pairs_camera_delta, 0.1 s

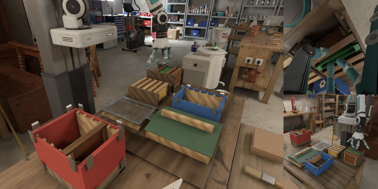R 124 -197 1061, 7 91 41, 84 17 -52, 27, tips 0 -21 147, 110 -36 132, 12 17 147, -12 17 147, -111 -36 131. Base. Camera 467, 1 -88 -47

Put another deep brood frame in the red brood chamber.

position x=-1 y=+1 z=-1 grip=+1 thumb thumb_x=+0 thumb_y=+0 thumb_z=+0 index index_x=+3 index_y=-1 index_z=-3 middle middle_x=+0 middle_y=+0 middle_z=+0 ring ring_x=+0 ring_y=+1 ring_z=+0 little little_x=-1 little_y=+0 little_z=-2 | base forward=+0 left=+0 turn_left=+0.0
